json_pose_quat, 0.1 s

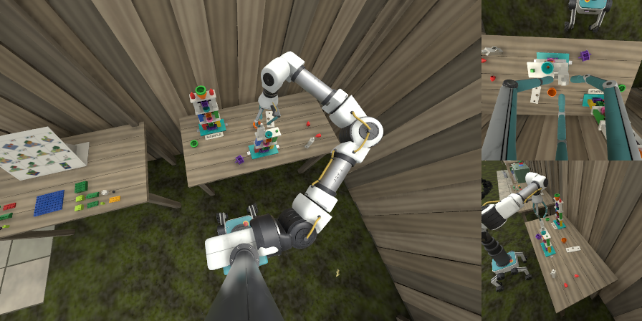R 560 -244 371, 0 1 -100, 46 89 1, 42, tips 0 -27 199, 24 14 199, -24 14 199. Base. Camera 112 -21 1082, 35 -8 -93, -23 -97 0
{"arm": {"position": [0.560, -0.244, 0.371], "rotation": [0.001, -0.235, -0.972, -0.007], "gripper": 0.042, "thumb": [0.000, -0.027, 0.199], "index": [0.024, 0.014, 0.199], "middle": [-0.024, 0.014, 0.199]}, "base": [0.000, 0.000, 0.000]}

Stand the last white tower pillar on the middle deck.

{"arm": {"position": [0.555, -0.284, 0.393], "rotation": [0.002, -0.184, -0.983, -0.007], "gripper": 0.048, "thumb": [0.000, -0.031, 0.199], "index": [0.027, 0.015, 0.199], "middle": [-0.027, 0.016, 0.199]}}
